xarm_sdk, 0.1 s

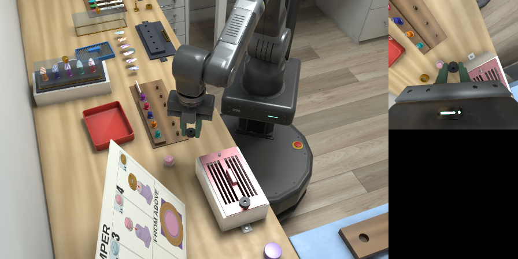R 520 -151 105, 0 0 -100, -8 100 0, 25. Camera 1238 26 932, -65 -15 -74, -24 97 1
arm.set_servo_cartesian([519.6, -151.2, 104.6, -179.9, 0.2, -175.6])
arm.set_gripper_position(194)

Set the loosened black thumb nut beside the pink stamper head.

arm.set_servo_cartesian([515.7, -162.0, 75.9, -179.9, 0.2, -193.1])
arm.set_gripper_position(93)
